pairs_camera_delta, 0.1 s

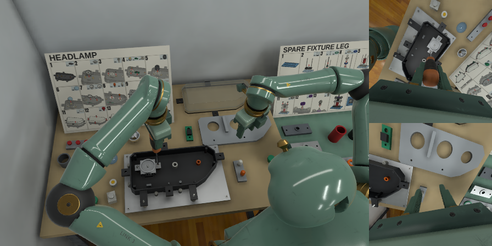R 207 26 935, -4 57 82, 80 -48 37, 44. L -85 51 814, -5 57 82, -48 -73 48, 29. Base. Camera 902, 4 -57 -82

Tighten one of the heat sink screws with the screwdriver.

R: position x=+0 y=+0 z=+1 | L: position x=+0 y=+2 z=+4 rotation rx=-1.2 ry=+16.1 rz=+22.1 grip=-29 | base forward=+0 left=+0 turn_left=+0.0
